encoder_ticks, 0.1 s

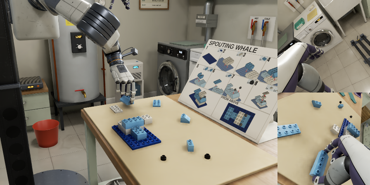R joints 41 70 -82 131 -146 106 -27, 322 -370 46, 1 0 -100, 7 -100 0, 39, tips 15 10 125, 15 83 125, 7 44 65, -10 41 57, -21 41 52. L joints 82 53 -52 109 66 -97 46, 561 256 400, 0 0 -100, -100 0 0, 96, tips 15 12 123, 21 -106 124, 4 -106 125, -13 -107 122, -28 -104 102. Torso joints 785. Base. Camera -79 -1262 390, 43 85 -31, 89 -45 0
2512,2844,1117,3541,386,3251,1735,39,15,10,125,15,83,125,7,44,65,-10,41,57,-21,41,52,2981,2648,1454,3288,2794,940,2570,96,15,12,123,21,-106,124,4,-106,125,-13,-107,122,-28,-104,102,785,0,0,2048

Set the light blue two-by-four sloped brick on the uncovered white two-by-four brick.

2503,2884,1160,3520,486,3258,1829,23,16,30,122,16,64,124,7,44,63,-10,42,57,-21,41,51,2981,2648,1454,3288,2794,940,2570,96,15,12,123,21,-106,124,4,-106,125,-13,-107,122,-28,-104,102,785,0,0,2048
